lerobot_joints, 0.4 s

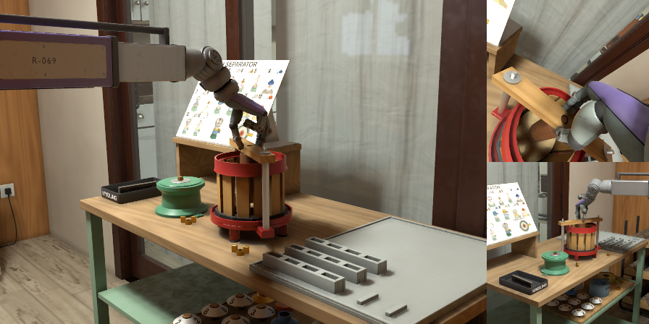R joints -16 88 172 -25 -58 42, 788 154 228, 0 -3 -100, 95 -32 1, 31, tips 15 22 122, 23 67 123, 6 67 123, -8 29 64, -17 31 56. Torso joints 696. Base. Camera -13 -948 456, 56 80 -20, 82 -58 -2
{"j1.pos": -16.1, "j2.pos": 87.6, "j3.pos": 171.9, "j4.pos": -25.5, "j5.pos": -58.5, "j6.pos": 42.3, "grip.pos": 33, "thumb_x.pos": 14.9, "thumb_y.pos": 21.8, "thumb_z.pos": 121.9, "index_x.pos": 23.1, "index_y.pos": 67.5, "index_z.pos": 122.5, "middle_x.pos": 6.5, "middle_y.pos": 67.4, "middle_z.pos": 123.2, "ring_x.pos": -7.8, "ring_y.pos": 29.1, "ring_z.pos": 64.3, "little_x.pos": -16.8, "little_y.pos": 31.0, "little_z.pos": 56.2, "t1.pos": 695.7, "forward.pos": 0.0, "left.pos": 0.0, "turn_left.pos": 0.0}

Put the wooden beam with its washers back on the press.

{"j1.pos": -16.1, "j2.pos": 87.9, "j3.pos": 171.9, "j4.pos": -25.3, "j5.pos": -58.8, "j6.pos": 42.2, "grip.pos": 38, "thumb_x.pos": 14.8, "thumb_y.pos": 19.0, "thumb_z.pos": 122.0, "index_x.pos": 23.3, "index_y.pos": 70.1, "index_z.pos": 122.6, "middle_x.pos": 6.2, "middle_y.pos": 69.9, "middle_z.pos": 123.4, "ring_x.pos": -8.7, "ring_y.pos": 29.0, "ring_z.pos": 64.3, "little_x.pos": -16.7, "little_y.pos": 31.1, "little_z.pos": 57.5, "t1.pos": 695.7, "forward.pos": 0.0, "left.pos": 0.0, "turn_left.pos": 0.0}
